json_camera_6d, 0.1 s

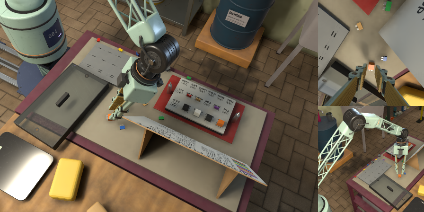R -160 18 980, -48 48 73, 13 87 -48, 29. Base. Camera 1800, 8 -49 -87
{"arm": {"position": [-0.160, 0.018, 0.980], "rotation": [0.866, 0.141, 0.480, 0.126, 0.867, -0.482], "gripper": 0.029}, "base": [0.000, 0.000, 0.000]}

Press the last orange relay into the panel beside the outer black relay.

{"arm": {"position": [-0.160, 0.018, 0.981], "rotation": [0.866, 0.141, 0.479, 0.127, 0.866, -0.484], "gripper": 0.029}, "base": [0.000, 0.000, 0.000]}
